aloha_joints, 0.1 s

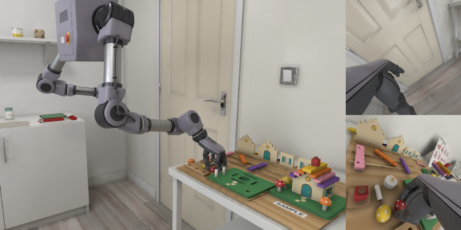R joints -17 14 97 -18 -57 60, 361 -420 824, 0 0 -100, 70 -72 0, 24, tips 14 24 125, 22 63 125, 5 63 125, -12 41 57, -27 38 53. L joints -32 33 119 15 -48 21, 329 387 892, 0 1 -100, -100 0 0, 96, tips 15 12 123, 26 -105 124, 5 -106 125, -16 -106 122, -40 -102 103. Torso joints 575. Base. Camera -386 -1149 1237, 58 79 -18, 81 -59 1
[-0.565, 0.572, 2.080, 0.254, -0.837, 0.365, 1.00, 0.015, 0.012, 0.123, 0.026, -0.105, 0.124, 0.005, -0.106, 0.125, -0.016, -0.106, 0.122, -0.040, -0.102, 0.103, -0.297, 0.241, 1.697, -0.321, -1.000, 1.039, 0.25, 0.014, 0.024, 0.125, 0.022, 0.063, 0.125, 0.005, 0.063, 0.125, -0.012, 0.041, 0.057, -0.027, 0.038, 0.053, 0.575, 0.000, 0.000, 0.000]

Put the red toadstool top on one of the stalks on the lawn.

[-0.564, 0.571, 2.080, 0.254, -0.838, 0.364, 1.00, 0.015, 0.012, 0.123, 0.026, -0.105, 0.124, 0.005, -0.106, 0.125, -0.016, -0.106, 0.122, -0.040, -0.102, 0.103, -0.315, 0.263, 1.772, -0.298, -1.056, 1.029, 0.10, 0.015, 0.034, 0.123, 0.022, 0.059, 0.124, 0.005, 0.058, 0.124, -0.011, 0.041, 0.057, -0.027, 0.039, 0.052, 0.575, 0.000, 0.000, 0.000]
